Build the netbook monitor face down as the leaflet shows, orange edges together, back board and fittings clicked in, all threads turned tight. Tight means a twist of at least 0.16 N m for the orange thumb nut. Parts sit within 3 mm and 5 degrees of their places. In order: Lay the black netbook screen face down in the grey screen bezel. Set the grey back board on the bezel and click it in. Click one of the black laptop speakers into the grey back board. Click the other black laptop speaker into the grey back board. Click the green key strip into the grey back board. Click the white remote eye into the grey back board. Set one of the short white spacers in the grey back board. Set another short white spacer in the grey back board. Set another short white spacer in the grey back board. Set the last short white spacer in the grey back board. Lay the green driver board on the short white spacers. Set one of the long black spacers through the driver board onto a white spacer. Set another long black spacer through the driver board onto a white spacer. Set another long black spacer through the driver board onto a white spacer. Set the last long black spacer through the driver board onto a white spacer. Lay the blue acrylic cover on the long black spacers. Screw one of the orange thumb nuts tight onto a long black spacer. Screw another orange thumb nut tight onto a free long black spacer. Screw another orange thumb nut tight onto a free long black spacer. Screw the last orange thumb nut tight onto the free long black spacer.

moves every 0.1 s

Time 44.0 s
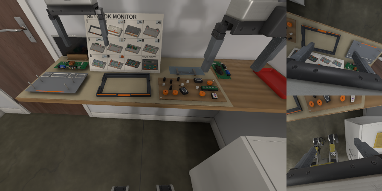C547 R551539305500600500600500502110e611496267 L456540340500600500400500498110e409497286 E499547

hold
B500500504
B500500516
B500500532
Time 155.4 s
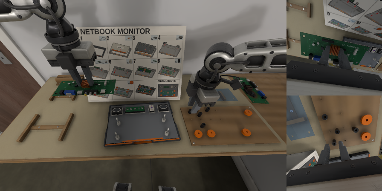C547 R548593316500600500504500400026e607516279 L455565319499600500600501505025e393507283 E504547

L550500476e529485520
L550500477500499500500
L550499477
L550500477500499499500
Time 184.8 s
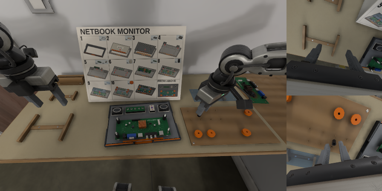C547 R557593312500600500415500447026e612514272 L424576308500600500600500508070e374521256 E504547

hold
hold
R499503500
R499507500
R500510500
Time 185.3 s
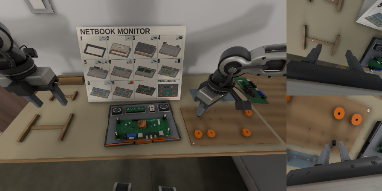C547 R557594312500600500415500447026e612514273 L424576308500600500600500508070e374521256 E504547

R500511500
R500509500
R500506500
R500503500
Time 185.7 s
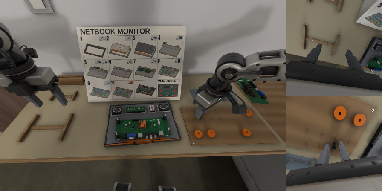C547 R557598312500600500415500447026e612516274 L424576308500600500600500508070e374521256 E504547

hold
hold
R500500500500500500492
hold
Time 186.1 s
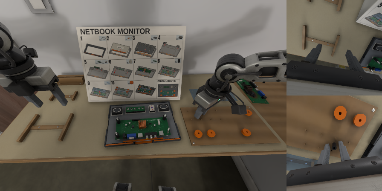C547 R557599312500600500415500447018e612516274 L424576308500600500600500508070e374521256 E504547

hold
hold
R500500500500500500491
hold
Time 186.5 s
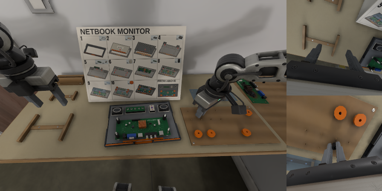C547 R557599312500600500415500447011e612516274 L424576308500600500600500508070e374521256 E504547

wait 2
R500496500500500500497
R499491500
R494485497501495500500
R488481493500489500500
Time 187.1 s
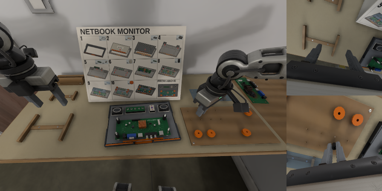C547 R556595312500600500417500445011e612515273 L424576308500600500600500508070e374521256 E504547

R476480487500479500500e491487506
R466481481500470500500e484485512
R459483476500464500500
R456484475500461500500
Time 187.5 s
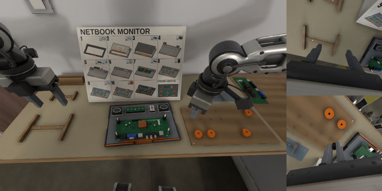C547 R543587304500600500446500416011e606509278 L424577308500600500600500508070e374521256 E504547

R455484475500461500500
R457486476499463500500
R465492480499469500500e472492516
R475499486500477500500e478495512
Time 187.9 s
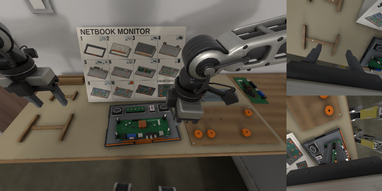C547 R525581294500600500497500400011e593505286 L424577308500600500600500508070e374521256 E504547

R486503492500488501500
R495504497500496501500
R499503499500499500500
hold
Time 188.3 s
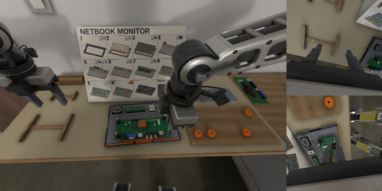C547 R521582292500600500509500400011e589505288 L424576308500600500600500508070e374521256 E504547

hold
hold
R501503501
R501506501
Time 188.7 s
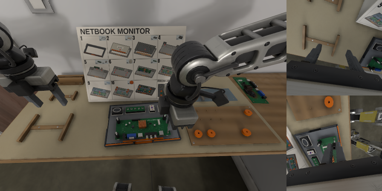C547 R521583292500600500509500400011e589505288 L424576308500600500600500508070e374521256 E504547

R501508500
R500509500
R500511500
R500513500
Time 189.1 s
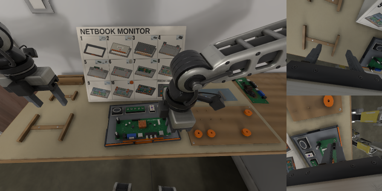C547 R521587292500600500509500400011e589507289 L424576308500600500600500508070e374521256 E504547

R500516500
R500517500
R500513500
R500507500
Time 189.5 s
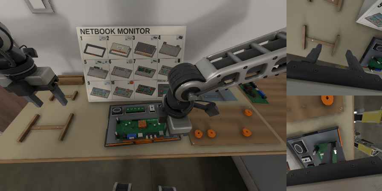C547 R521594292500600500509500400011e588511291 L424576308500600500600500508070e374521256 E504547

hold
R500501500
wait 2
R500501500500500500503
hold
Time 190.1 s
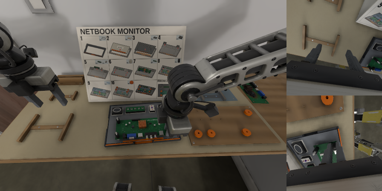C547 R521594292500600501509500400014e588511291 L424576308500600500600500508070e374521256 E504547

R500501500500500500505
hold
hold
hold
R500495500
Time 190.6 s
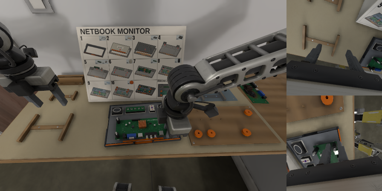C547 R521594292500600500509500400019e588511291 L424576308500600500600500508070e374521256 E504547

R500489501
R502481502
R505476504
R512478510e516487487
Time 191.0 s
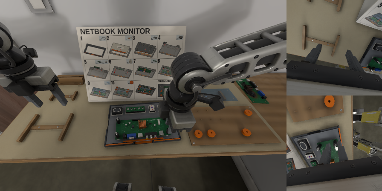C547 R522587293500600501509501400019e590508289 L424576308500600500600500508070e374521256 E504547

R521484517499501500511
R529491525
R536497530500501500520
R539500533
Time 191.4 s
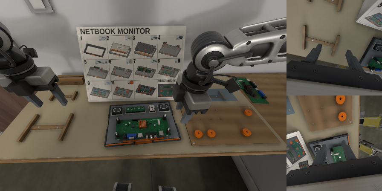C547 R534582303500600500507500400045e600508282 L424576308500600500600500508070e374521256 E504547

R540500534500501500514
R539500534
R539500533500501499515
R539500533501502499500e509504492
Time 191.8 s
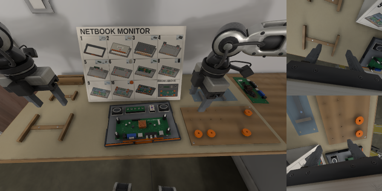C547 R551582318500600500506500400074e608512276 L424576308500600500600500508070e374521256 E504547

R539500533501502500513e506502494
R539500533
R538501532500501500505
R534505529
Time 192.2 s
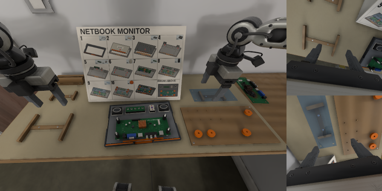C547 R568582332499600500504500400092e610514275 L424576308500600500600500508070e374521256 E504547

R528509524
R518515516
R509518509501501499500
R503516504
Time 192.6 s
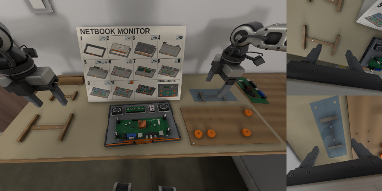C547 R577588339500600500503500400092e610518277 L424576308500600500600500508070e374521256 E504547

R501511501
R500505500500500500500
hold
hold
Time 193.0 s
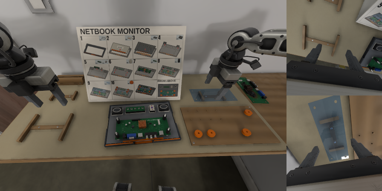C547 R577591339500600500503500400092e609519277 L424576308500600500600500508070e374521256 E504547

R500503500
R500506500
R500510500
R500513500
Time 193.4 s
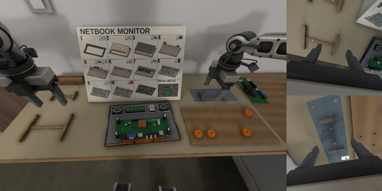C547 R577594339500600500503500400092e609520277 L424576308500600500600500508070e374521256 E504547

R499514500
R499513499
R500509500
R500506500
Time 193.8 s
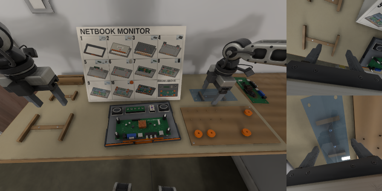C547 R577599339500600500503500400092e609522278 L424576308500600500600500508070e374521256 E504547

R500503500
hold
R500500500500500500490
hold
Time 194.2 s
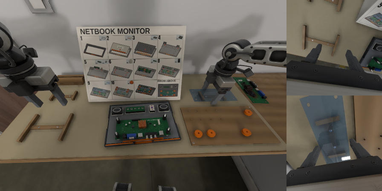C547 R577599339500600500503500400082e609523278 L424576308500600500600500508070e374521256 E504547

hold
hold
R500500500500500500490
hold
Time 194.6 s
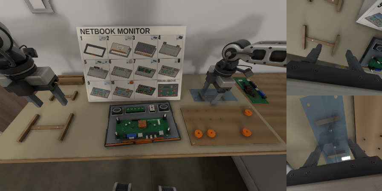C547 R577599339500600500503500400077e609523278 L424576308500600500600500508070e374521256 E504547

R500500500500500500492
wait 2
R500494500
R500487500
R500477500
